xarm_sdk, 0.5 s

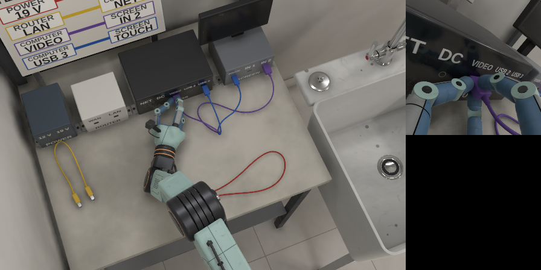R 685 -110 50, 80 -60 -3, -60 -80 2, 8, tips 0 -8 145, 11 8 145, -11 8 146. Base. Camera 83 145 1454, 31 -18 -93, -48 -88 1
arm.set_servo_cartesian([685.5, -110.2, 49.6, 141.0, -87.7, 1.9])
arm.set_gripper_position(46)
arm.move_thumb(0.0, -8.4, 144.8)
arm.move_index(11.2, 8.1, 145.3)
arm.move_middle(-10.6, 8.0, 145.7)
base.move(0.0, 0.0, 0.0)

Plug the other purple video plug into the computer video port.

arm.set_servo_cartesian([685.8, -108.9, 51.2, 145.8, -84.8, -3.1])
arm.set_gripper_position(88)
arm.move_thumb(0.0, -13.0, 145.0)
arm.move_index(15.4, 10.6, 145.8)
arm.move_middle(-14.9, 10.4, 146.4)
base.move(0.1, 0.0, 0.0)
